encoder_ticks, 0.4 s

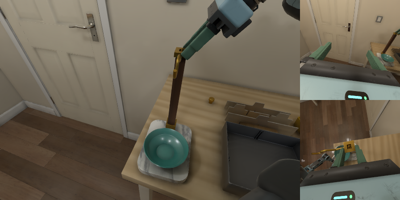R joints 135 67 -64 115 -71 86 7, 472 -259 314, 38 43 -82, 75 -66 0, 31. L joints 54 39 46 140 -90 88 -4, 400 353 336, 84 -54 -10, -55 -82 -13, 110. Torso joints 338. Base. Head -26 41. Camera 213 -37 447, 68 -33 -65, -43 -90 0
3580,2807,1316,3357,1238,3026,2123,31,2661,2494,2575,3643,1025,3052,2003,110,338,0,0,2048,1756,2512

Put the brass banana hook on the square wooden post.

3570,2813,1314,3365,1233,3016,2121,0,2661,2494,2574,3643,1024,3052,2003,110,338,0,0,2048,1756,2512
